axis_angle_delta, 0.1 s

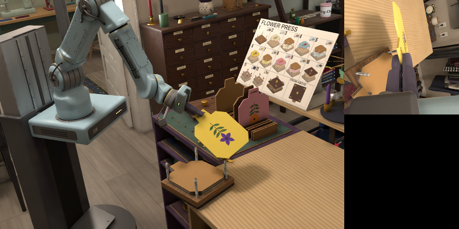R 660 -90 210, 90 -2 -44, 40 -36 84, 2. Base. Camera 1143 -1207 788, -42 80 -42, 90 42 -10

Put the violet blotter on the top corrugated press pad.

position: -2.0 -3.0 -2.9; rotation: -0.68 -0.73 -0.08 9.8; gripper: 0.0
